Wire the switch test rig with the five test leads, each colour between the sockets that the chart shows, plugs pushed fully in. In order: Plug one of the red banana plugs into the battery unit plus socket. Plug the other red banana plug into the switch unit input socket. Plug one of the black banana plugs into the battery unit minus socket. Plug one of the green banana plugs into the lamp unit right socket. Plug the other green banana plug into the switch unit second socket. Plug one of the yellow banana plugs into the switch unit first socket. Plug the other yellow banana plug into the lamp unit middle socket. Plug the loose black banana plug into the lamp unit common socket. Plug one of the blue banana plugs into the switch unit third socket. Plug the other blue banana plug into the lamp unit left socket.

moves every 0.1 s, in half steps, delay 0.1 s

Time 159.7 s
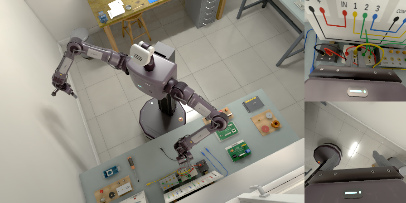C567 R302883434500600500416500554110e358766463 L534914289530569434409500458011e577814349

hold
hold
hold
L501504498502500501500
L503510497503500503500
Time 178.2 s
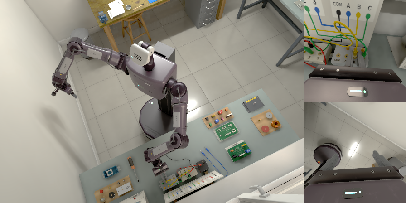C567 R302883435500600500416500554110e358766463 L493918269537555425410500456011e516821323

L502518504497500500500
L500520503
L502526501500500500500
L503528503
L504528501
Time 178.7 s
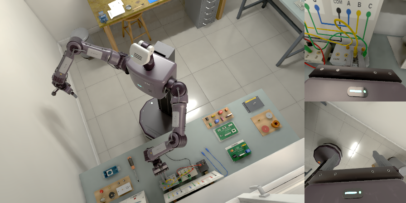C567 R302883435500600500416500554110e358766463 L493921269538551423410500456011e514824324

hold
L503520500
L503512500
L503506503
L503502503
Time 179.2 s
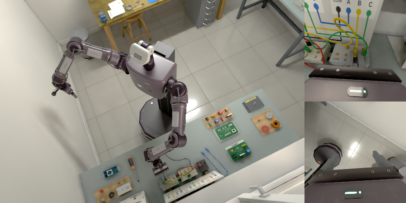C567 R302883435500600500416500554110e358766463 L493921268538552423410500456011e513824324

L503498503
hold
hold
hold
L502498501500500500510
L502498501500500500508
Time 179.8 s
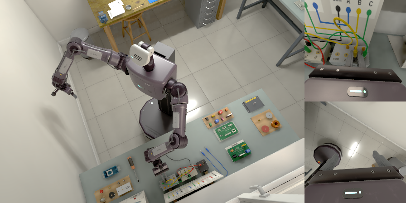C567 R302883435500600500416500554110e358766464 L493921268537553424410500456011e515823323

hold
hold
L502496504
L495488516
L488478531500500500511
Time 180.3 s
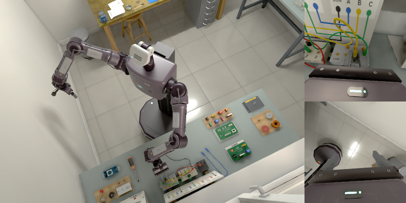C567 R302883435500600500416500554110e358766464 L493920269537553424410500456019e515823323

L481466546502502501500
L476458555505504507500
L473452558519504521500
L478452559535504536500
L489458561546502545500
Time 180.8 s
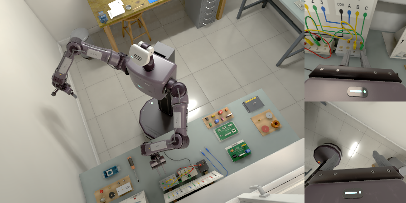C567 R301884435500600500416500554110e358766464 L486911281531561427409497458030e519819322

L501470562552500547500
L508482560557494547500
L513490560561488545500
L516496557566482543500
L517500552567478541500
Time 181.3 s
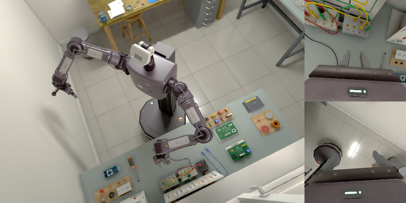C567 R302883435500600500416500554110e358766463 L487904298500594467416482448030e554807329

L518504551569478538500
L518508548566482536500
L514510537553492530500
L510512526538502523500
L507512523528506520500
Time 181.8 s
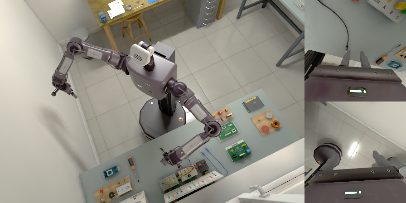C567 R302883435500600500416500554110e358766463 L491905311470593522431495428030e565808336

L505514525526506519500e480494484
L505520525528508520500e462478471
L504530524526512521500e443478462
L505538522523512519500e439494464
L503536518514510511500e456516475
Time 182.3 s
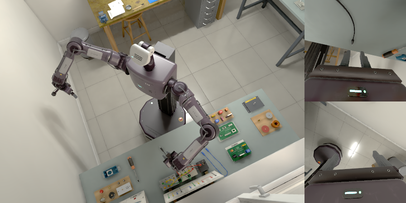C567 R302883435500600500416500554110e358766463 L491911317457577548426500433030e557805331

L501528514506506505500e474522487
L501516508e486514491
Le491500498
hold
hold
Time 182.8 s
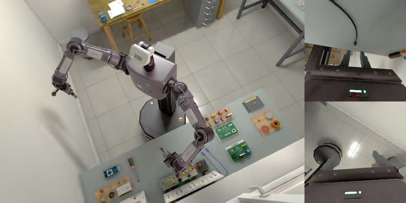C567 R302883434500600500416500553110e358766463 L492917320455571555422500437030e551808328

L490508515500502500496
L478518531
L470534540499502502500
L470544543499502502500
L478544531
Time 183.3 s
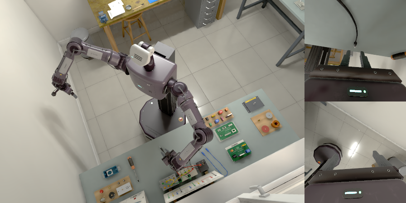C567 R302883434500600500416500554110e358766463 L487922325456571556422500438026e549810327

L490536515
L498528506500500500500
L500522503
hold
L502502501
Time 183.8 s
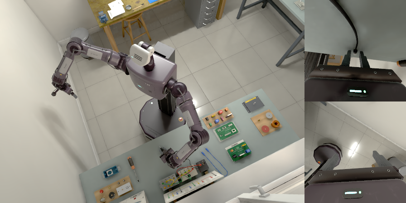C567 R302883434500600500416500554110e358766463 L484931329457570556421500439026e545816326

L502502501500500500474
hold
hold
hold
hold
hold
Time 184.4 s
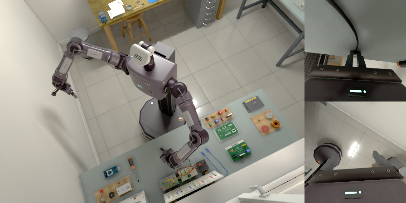C567 R302883435500600500416500554110e358766463 L484931329457570556421500439011e545817326

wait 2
L502482501
L501460498
L504438495494498495500
L506424492484496487500
L510414482471492476500e559448525
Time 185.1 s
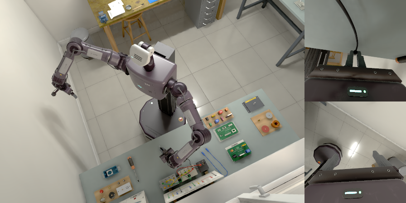C567 R302883434500600500416500554110e358766463 L484924329457572554422500438011e549811327

L514414470458492469500e557456531
L520422457447498467500
L523436444440504466500
L526454431437510467500
L532466423438512465500e483490489
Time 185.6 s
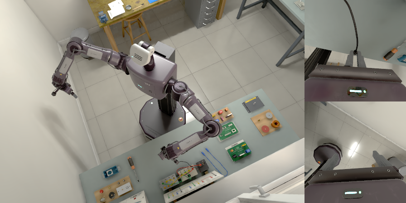C567 R302883435500600500416500554110e358766463 L488903319478596517423493436011e563799335

L534476417439510464500
L535482415439510461500
L538484412442508458500
L539490411447506457500
L540500409452502458500
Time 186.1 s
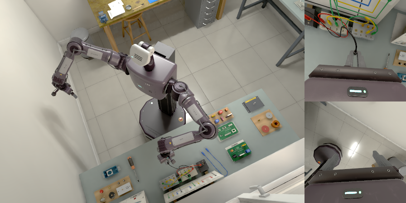C567 R302883435500600500416500554110e358766463 L497896296511592462414489450011e554796330

L539512413459498462500
L531536433473496473500
L523558459487496484500
L514566483495498493500
L507562495
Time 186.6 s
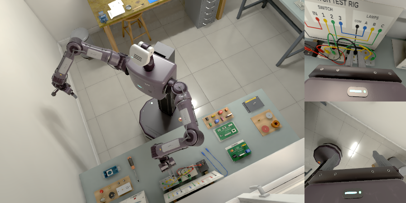C567 R301883434500600500416500554110e358766464 L505902276535570437413500451011e535801322

L503548500e489538501
L502534501500500500500e496534502
L503518500e496516499
hold
hold
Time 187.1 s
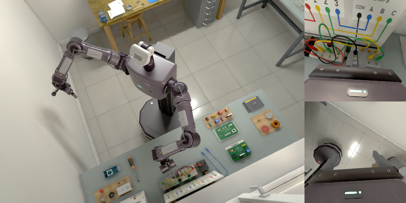C567 R302883435500600500416500554110e358766464 L506914275536569437413500451011e531809322

hold
L504504501502498501500
L506508499503498503500
L503510500
L503508500
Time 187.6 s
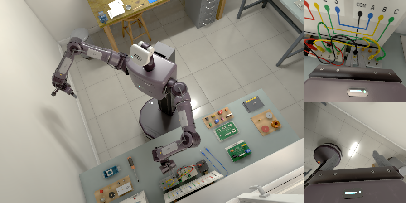C567 R302883435500600500416500554110e358766464 L506915275536570438413500450011e532809322

L502508501
L502508501
L502510501
L502512501
hold
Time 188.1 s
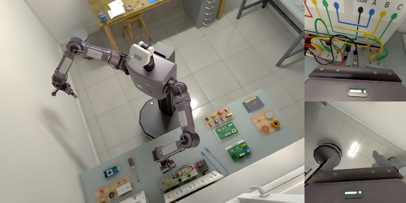C567 R302883435500600500416500554110e358766463 L506918275536570438413500450011e531811322

hold
hold
L502510501500500500500
L500518503497500500500
L500522503
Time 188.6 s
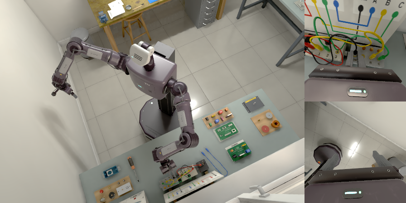C567 R302883435500600500416500554110e358766463 L506919275536569438414500450011e530812322

L502524501
L502528501
L503530500
hold
L503518500
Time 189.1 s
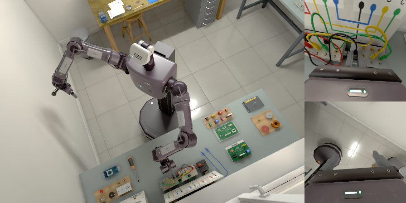C567 R302883435500600500415500553110e358766463 L506921275537567436414500450011e527814322

L502510501
L502504501
L502500501
L500496503
hold
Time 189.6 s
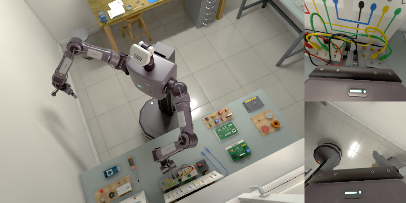C567 R302883434500600500416500554110e358766463 L506921275537568437414500450011e528813322

hold
L500496503500500500510
L500496503500500500508
hold
hold
L502498504
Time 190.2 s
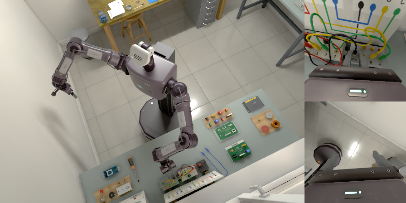C567 R302883435500600500416500554110e358766464 L506920275536569437413500450021e528813322

L496488515
L486478530500500500511
L475466547500498503500
L469456557498494509500
L467450556496482527500
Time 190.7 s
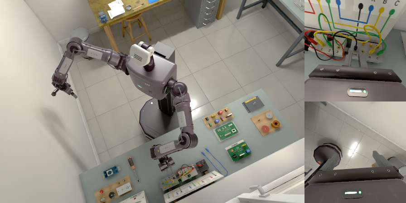C567 R302883434500600500416500554110e358766464 L502916281536569437414499450019e528812321

L472452550496468546500
L496464540496454553500
L519476528494444555500
L533486519493438553500
L537492515492434551500
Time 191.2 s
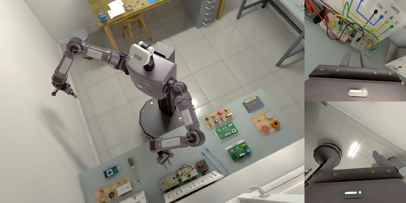C567 R302883435500600500416500554110e358766464 L498905294526579444442467426030e541808324

L537494512492430548500
L538494510492428545500
L538496510492428542500
L540498512493428541500e541492526
L539498509491426539500
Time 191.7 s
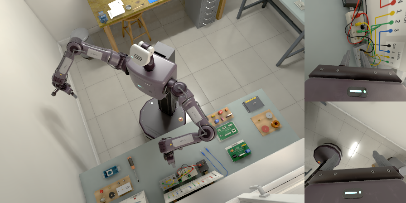C567 R302883435500600500416500554110e358766463 L508903297523586454518450415030e558808331

L539498509493424538500
L541498510492424535500
L541498510492422532500
L541498510493422531500
L542500508494422529500
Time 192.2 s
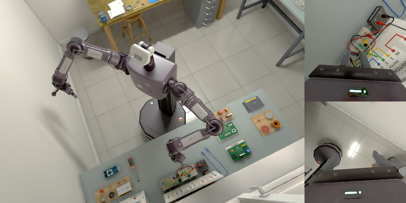C567 R302883435500600500416500554110e358766463 L519903299522591464583463457030e569806339

L542500511493420528500
L542500511493418525500
L541500513494418523500
L541500513494420523500
L540500514494420521500
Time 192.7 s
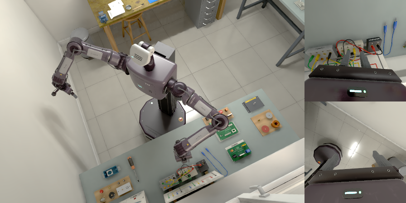C567 R302883435500600500416500554110e358766463 L530903302521595475594487531030e576805347

L540500514495418519500
L540502514496418517500
L539502516496416517500
L536502516495416516500
L534502515497422513500
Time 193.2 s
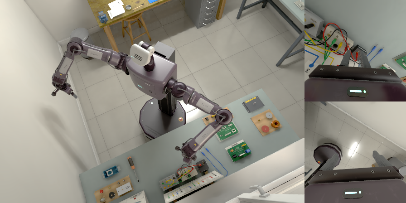C567 R302883434500600500416500554110e358766463 L540904305519597487546503589030e581804354

L522500510499452507500
L509500505500484503500
L502500501
hold
L503498503500494500500
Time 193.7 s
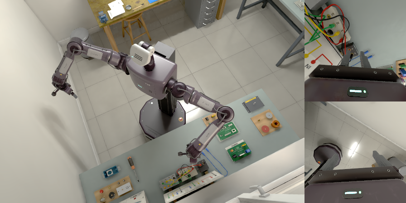C567 R302883434500600500416500554110e358766463 L545904307516598492509506599030e583803357

L515500507499466504500
L527500511498434509500
L534502515498420512500
L535502518500416510500
L533504517502416510500
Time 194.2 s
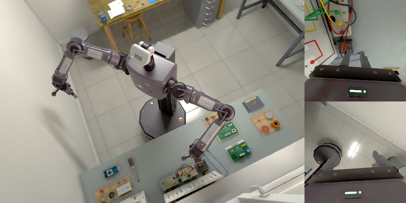C567 R302883434500600500416500554110e358766463 L550904309513599498468507594030e585802360

L531504515502416510500
L533504514502416507500
L534504515503416505500e510504516
L534504515506416505500e510506516
L534506515508416506500
